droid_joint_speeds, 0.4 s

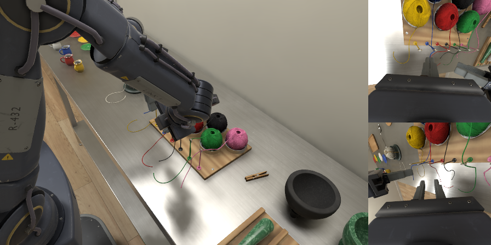R joints -27 31 -40 109 48 54 -37, 448 -121 132, 10 61 -79, -4 -79 -61, 23. L joints -12 42 15 94 -14 46 33, 472 -24 120, 1 -35 -94, -1 -94 35, 0. Torso joints 504. Camera 158 -535 609, 48 55 -68, 77 -64 3

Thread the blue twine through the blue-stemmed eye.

[0.10, 0.10, 0.21, -0.01, 0.34, -0.11, -0.17, 0.79, 0.57, 0.44, 0.43, -0.42, 0.38, -0.04, -0.79, 1.00, 0.000]
